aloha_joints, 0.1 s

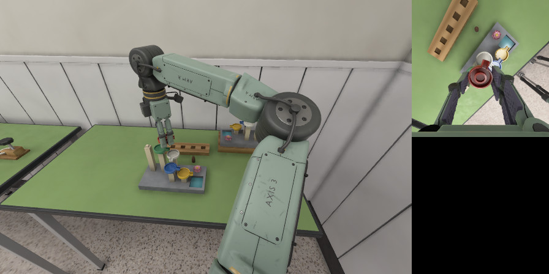R joints 41 115 -78 93 -64 100 120, 707 95 196, -1 -1 -100, -88 -47 1, 46. Torso joints 585. Base. Camera 243 -8 530, 80 -8 -59, -10 -100 0
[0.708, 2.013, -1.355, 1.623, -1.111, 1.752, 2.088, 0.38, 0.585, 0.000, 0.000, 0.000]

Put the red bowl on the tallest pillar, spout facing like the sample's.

[0.581, 2.036, -1.401, 1.540, -1.099, 1.737, 2.384, 0.32, 0.586, 0.000, 0.000, 0.000]
